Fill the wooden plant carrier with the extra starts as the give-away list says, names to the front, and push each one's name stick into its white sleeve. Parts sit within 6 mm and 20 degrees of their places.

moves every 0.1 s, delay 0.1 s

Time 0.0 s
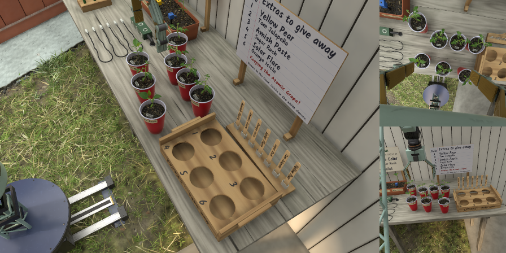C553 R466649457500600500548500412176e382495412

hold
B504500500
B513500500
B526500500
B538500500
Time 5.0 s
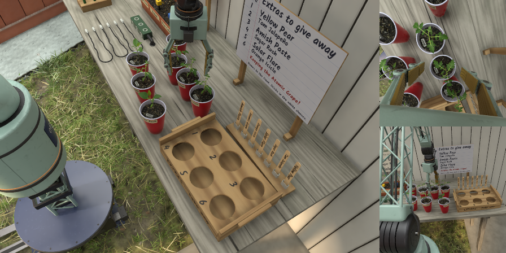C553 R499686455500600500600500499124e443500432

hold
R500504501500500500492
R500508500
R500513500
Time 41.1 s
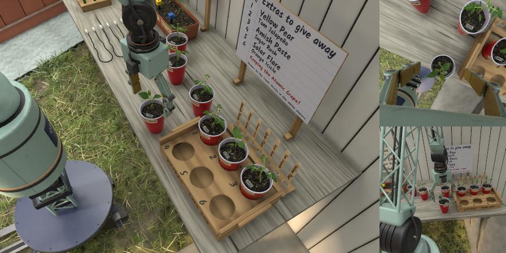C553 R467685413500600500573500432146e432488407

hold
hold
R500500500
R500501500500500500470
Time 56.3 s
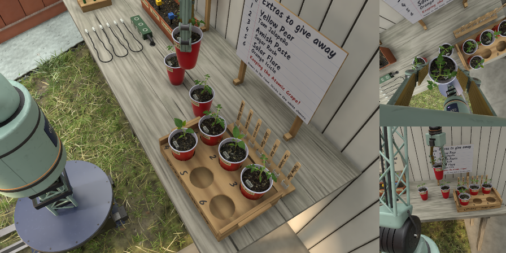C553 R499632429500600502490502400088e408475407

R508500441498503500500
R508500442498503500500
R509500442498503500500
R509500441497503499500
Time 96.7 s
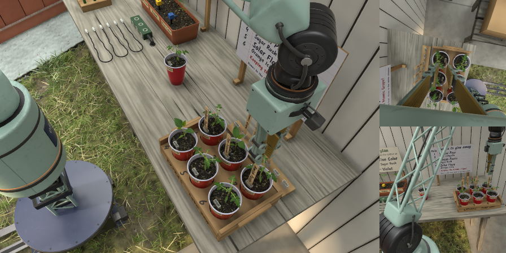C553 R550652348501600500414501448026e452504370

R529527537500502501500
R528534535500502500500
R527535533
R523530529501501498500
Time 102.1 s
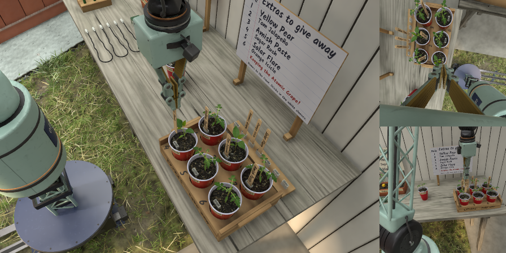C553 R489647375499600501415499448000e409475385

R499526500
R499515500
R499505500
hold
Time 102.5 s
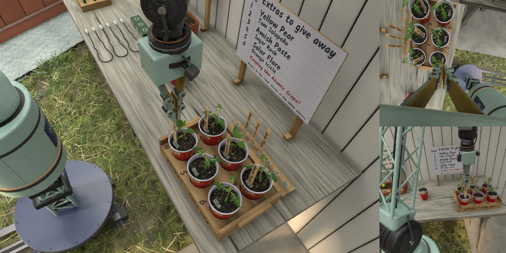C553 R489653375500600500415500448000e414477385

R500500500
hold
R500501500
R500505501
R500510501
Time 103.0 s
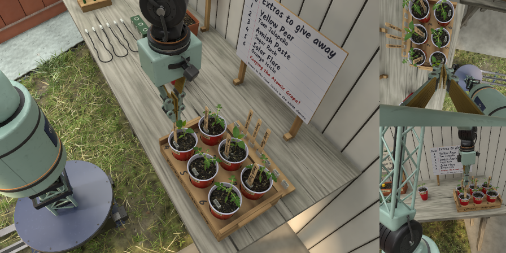C553 R489654375500600500415500448000e414478384

R500517500
R500521500
R500524500
R500522500
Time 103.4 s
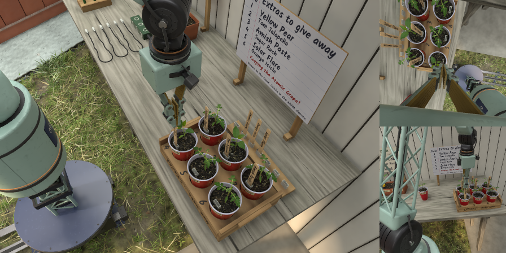C553 R489661375500600500415500448000e421481384

R500514500
R500507500500500500520
hold
hold
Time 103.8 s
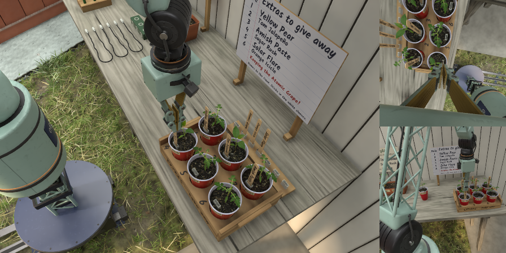C553 R489666375499600500415500448023e424483383

hold
hold
hold
hold
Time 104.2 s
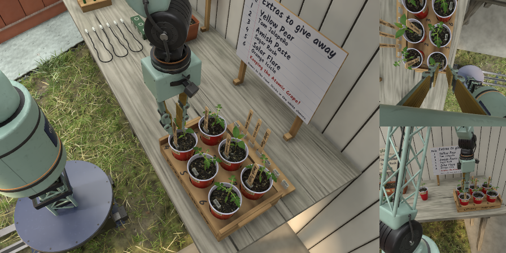C553 R489665375500600500415500448026e424483383

R500494500
R501485500
R505472500
R513465501
R529471502
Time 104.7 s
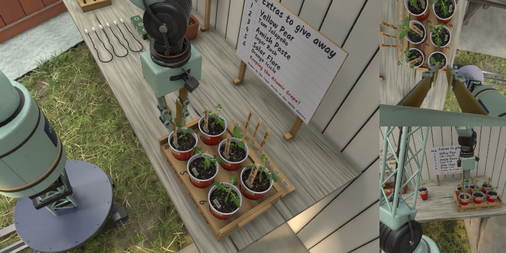C553 R490658375500600500415500448026e418479384

R544484503
R554501504500501500500
R555509504
R554513504500501499500
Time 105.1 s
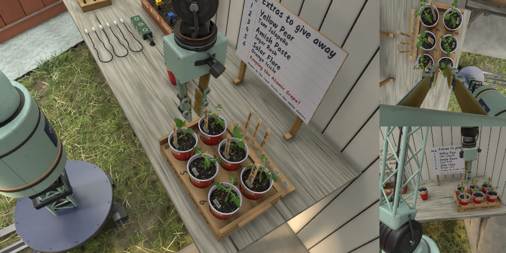C553 R510653377499600500414499449026e428485385

R555514504500501499500
R554513504
R554513504500501498500
R554514503
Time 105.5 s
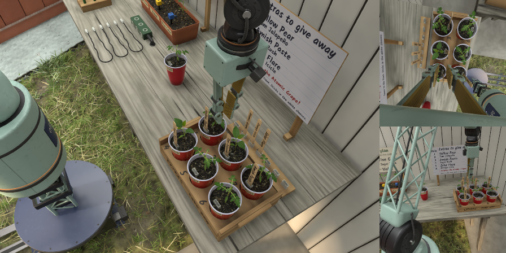C553 R530657378498600500414498449026e445496386

R554514504500501497500
R554516504500501497500
R551519504500501497500
R541523503
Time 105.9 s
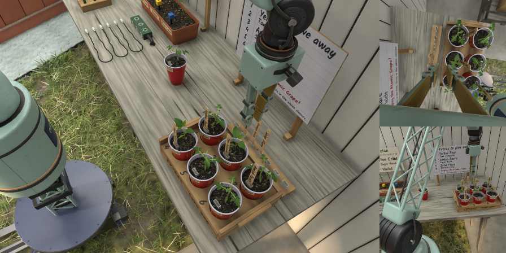C553 R554663380498600500413498451026e460510386

R529523502500501497500
R516519501
R508513501
R502507500
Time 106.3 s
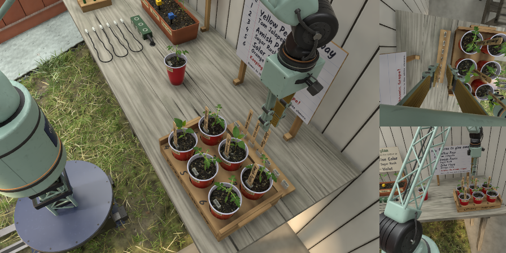C553 R562671380498600500413499451026e468517386

hold
hold
hold
R500505501
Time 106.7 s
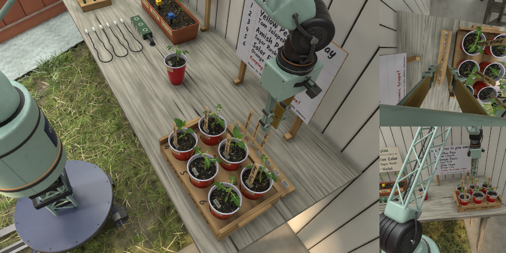C553 R562672380500600500413500451026e467517386

R500510500
R500519500
R500523500
R500521500
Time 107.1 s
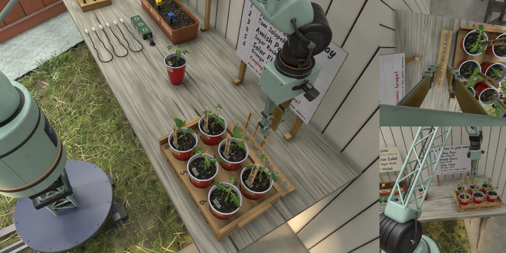C553 R562678380500600500413500451026e470520386

R500515500
R500506500
R500502500
hold
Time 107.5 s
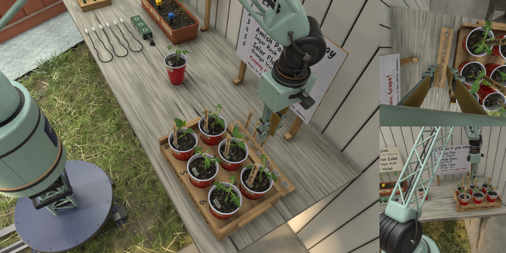C553 R562682380500600500413500451026e471522386

R500500500500500500474
hold
hold
hold
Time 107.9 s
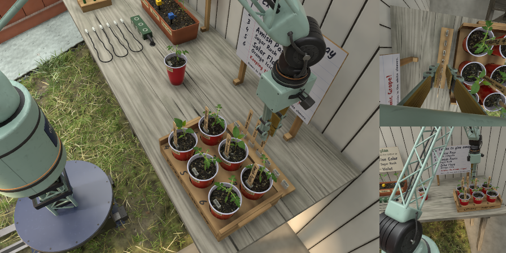C553 R562682380500600500413500451009e471522386

hold
hold
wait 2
R500493500
R500483500
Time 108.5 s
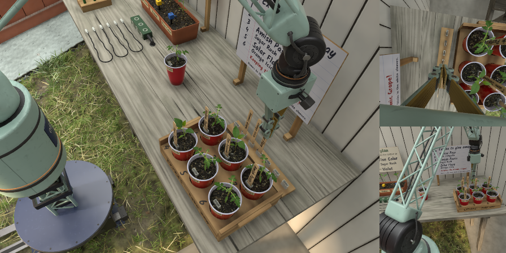C553 R562682380500600500413500451000e471522386

R500468500
R500458500
R499449500
R499444499
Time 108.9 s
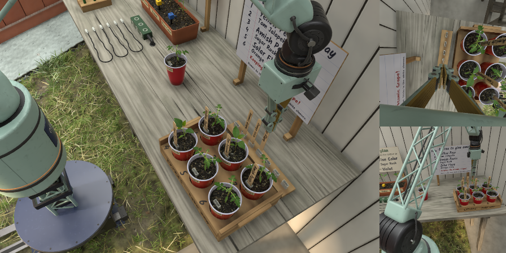C553 R562668380501600500413501451000e464514386

R496444497
R490445495
R483447491500499501500
R476450487
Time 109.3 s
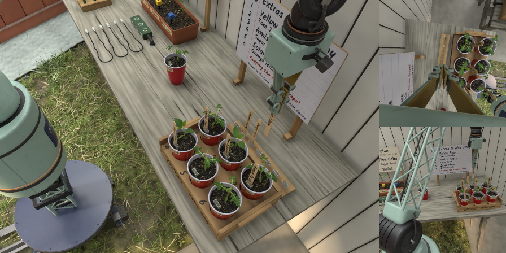C553 R558642378501600500413501451000e453503386

R468458483
R461465479
R455475476
R452482475500499503500
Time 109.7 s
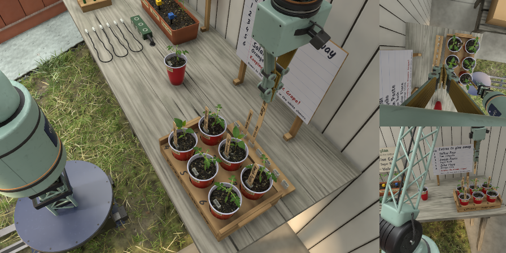C553 R543627370502600500413502451000e436490383

R450490473
R449495473
R448500473
R448503473
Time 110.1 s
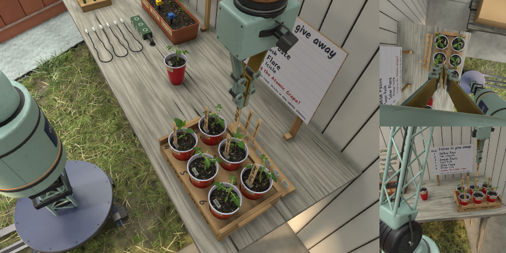C553 R525624361502600501413502450000e420481379

R451513474499499502500
R457524477
R472541484
R486550492
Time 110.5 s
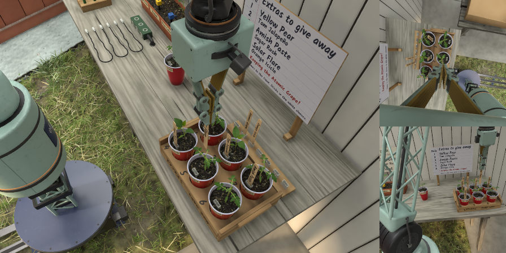C553 R506631351502600501414502449000e413478375

R496551497
R498542500
R499527500
R500515500
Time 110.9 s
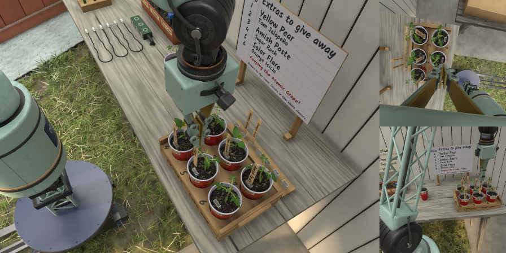C553 R504650350499600500414499449000e424484372

R500506500
R500502500
hold
hold
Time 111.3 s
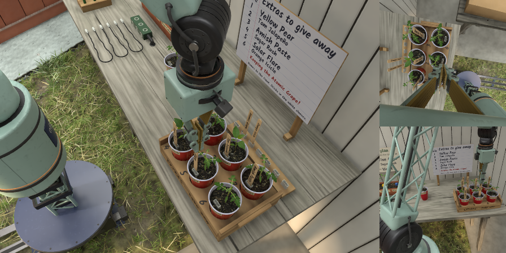C553 R504652350500600500414500449000e424484372

hold
R500505500
R500511500
R501518500
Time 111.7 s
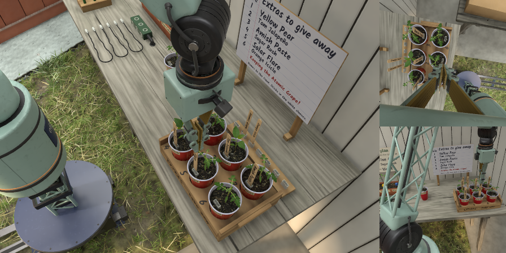C553 R504655350500600500414500449000e426485372

R501521500
R500523500
R499522500
R499515500
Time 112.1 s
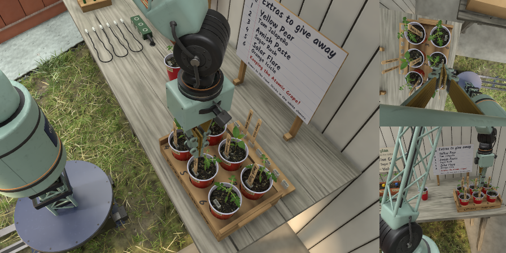C553 R504664350499600500414499449000e432489370

R500507500500500499520
hold
hold
hold
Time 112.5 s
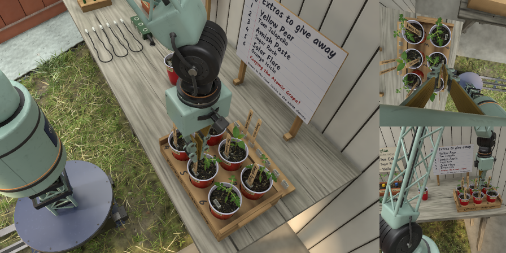C553 R504666350500600500414500449020e432489370

hold
hold
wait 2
R500493500
R501484501
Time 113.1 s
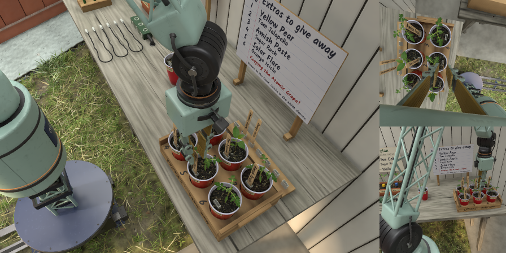C553 R504664350500600500414500449026e432489370

R506470505
R513463510
R526471521
R538486530
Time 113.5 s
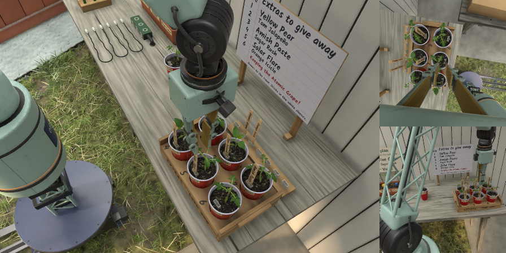C553 R511651356501600500414500449026e427485374

R546502534
R546509535
R546512535501501500500
R546513536501501499500
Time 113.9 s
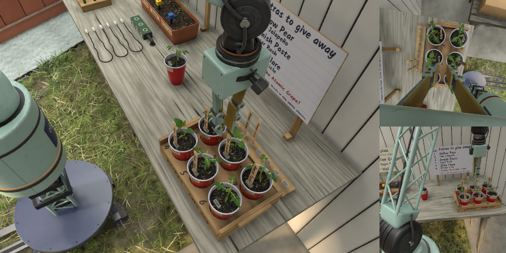C553 R528654368499600499413498450026e440493381

R545513536
R546514536
R545517534501501498500
R542522532
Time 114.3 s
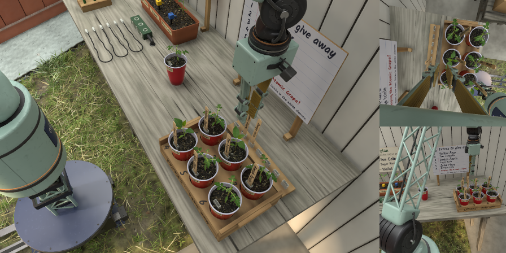C553 R546659382498600499413498451026e454503388

R532528525
R522531517
R511525508
R504516503
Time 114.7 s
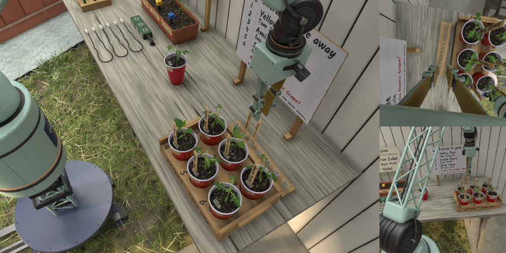C553 R556671390498600499413498451026e464513392

R500507501
R500502500
hold
hold
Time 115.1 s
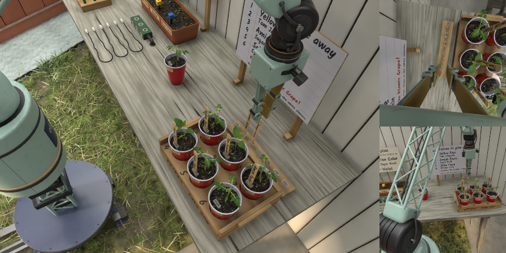C553 R556672390500600500413500451026e464514392

R500505500
R500510500
R501519500
R501523500
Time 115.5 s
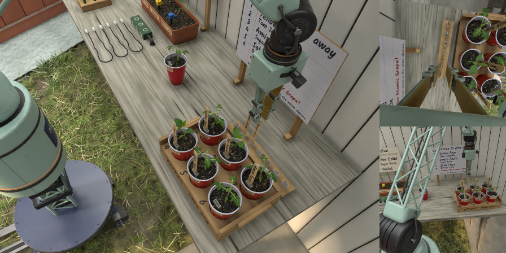C553 R557677390500600500413500451026e466515392

R500522500
R499515500
R500506500
hold
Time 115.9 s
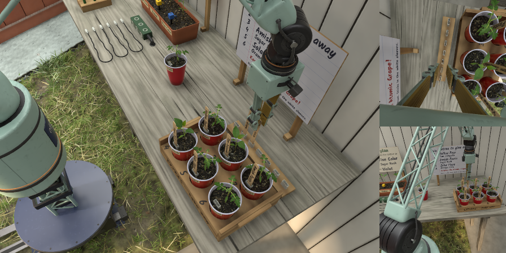C553 R557682390500600500413500451026e469519392

hold
R499500500500500500474
hold
hold
hold
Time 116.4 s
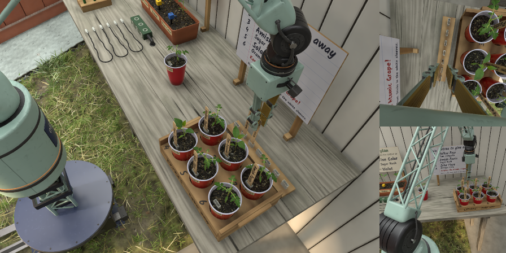C553 R556682390500600500413500451014e469519392

hold
hold
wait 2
R500493500
R500484500
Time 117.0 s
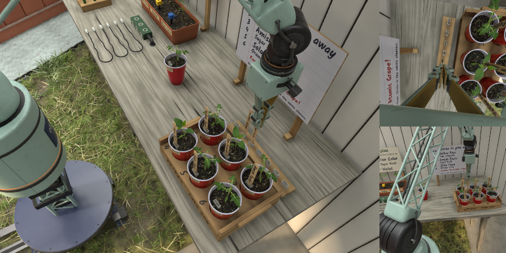C553 R556682390500600500413500451000e468518392

R500470500
R500460500
R500451499
R499446498
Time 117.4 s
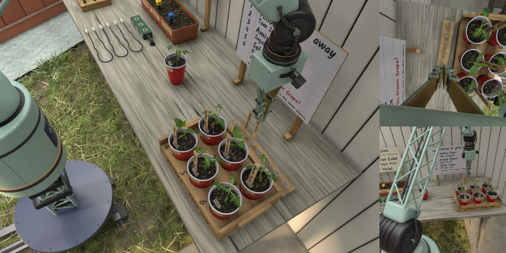C553 R556669390501600500413501451000e461510392

R497445494
R493446489
R490450481
R486453475
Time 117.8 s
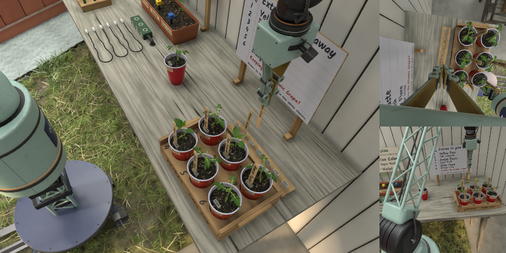C553 R554644386501600500413501451000e451501390

R482460468
R479466462500499501500
R477475457
R474482454
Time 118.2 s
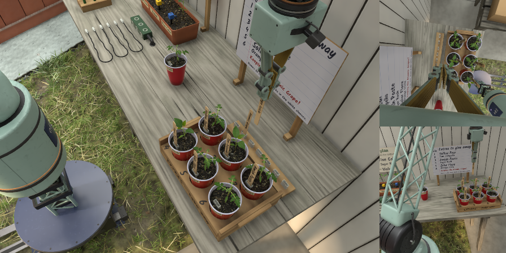C553 R546629371502600501413502450000e439492383

R473489452499500502500
R472493451
R472496451
R472497451498499501500
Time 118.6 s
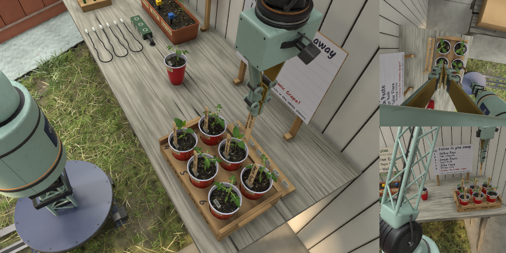C553 R534626351501600501413502450000e431488374

R472498451
R472502451
R475513454499500502500
R478526461
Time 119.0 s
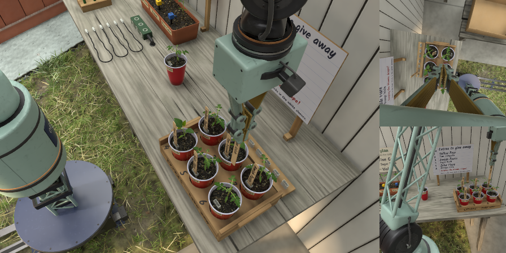C553 R523627332501600501414502449000e425485365

R486541475
R494550488
R499548497498499500500
R500540500
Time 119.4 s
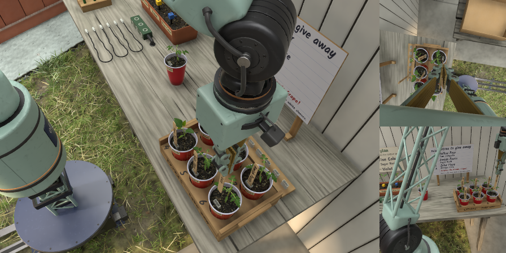C553 R519645325499600501414500449000e431491359

R500526501
R500516501
R500506501
hold
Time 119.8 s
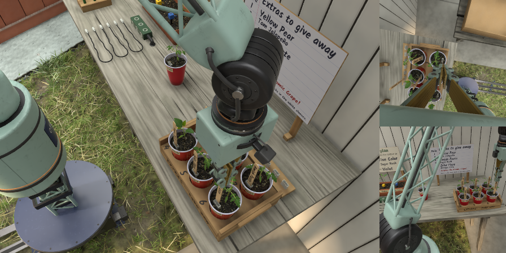C553 R519653325500600500414500448000e434493358

hold
hold
R500505500
R500510500
R501518500
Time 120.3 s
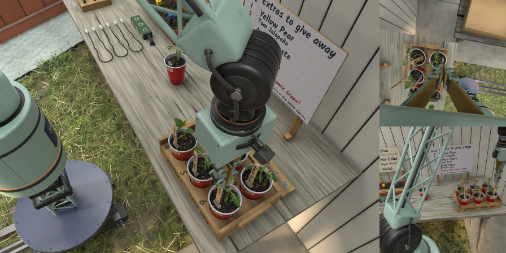C553 R519654325500600500414500448000e435494358

R500521500
R500524500
R500521500
R500514500
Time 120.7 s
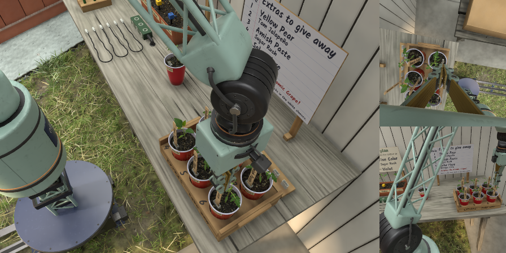C553 R519664325499600500414500448000e440498356

R500507500499500499520
hold
R500501501500500500500
R500501500
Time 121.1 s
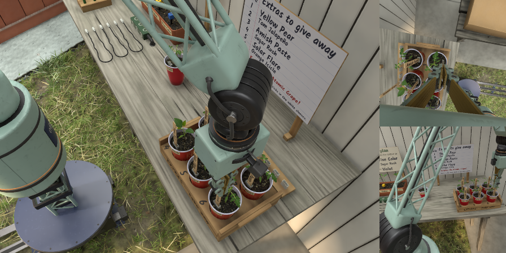C553 R519665325500600500414500448022e441498356

hold
hold
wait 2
R500494500
R500487500500500500540
